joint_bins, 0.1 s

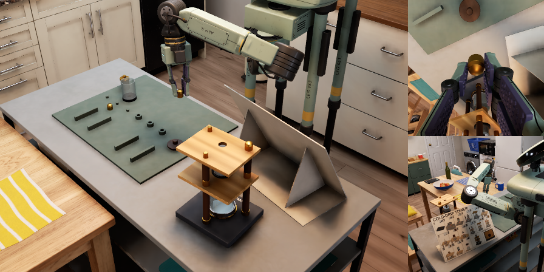R joints -48 113 62 113 66 112 49, 610 -63 1053, 10 17 -98, -85 52 0, 21. Torso joints 614. Base. Camera 1573 860 1828, -62 -53 -58, -65 76 -1

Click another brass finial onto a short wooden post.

124 127 130 118 134 129 143 27 128 128 128 128
